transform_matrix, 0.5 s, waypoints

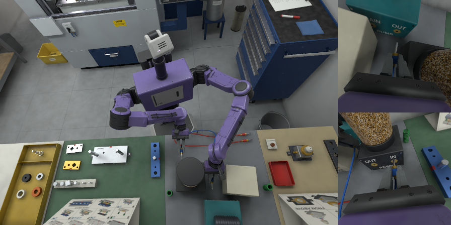R 448 -26 106, 77 -24 -59, -30 -96 -1, 15. L 650 77 99, 47 -23 -85, -32 -95 8, 15. Base. Camera 703 -67 1113, -45 4 -89, 29 95 -11
right matrix: 0.558 -0.296 0.775 0.448 -0.178 -0.955 -0.237 -0.026 0.810 -0.006 -0.586 0.106; gripper: 0.015
left matrix: 0.824 -0.315 0.471 0.650 -0.232 -0.946 -0.228 0.077 0.517 0.078 -0.852 0.099; gripper: 0.015
base: 0.000 0.000 0.000

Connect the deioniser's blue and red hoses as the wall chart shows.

right matrix: 0.561 -0.294 0.774 0.446 -0.178 -0.956 -0.234 -0.025 0.808 -0.006 -0.589 0.062; gripper: 0.000
left matrix: 0.822 -0.315 0.474 0.677 -0.231 -0.946 -0.229 0.066 0.521 0.079 -0.850 0.061; gripper: 0.000
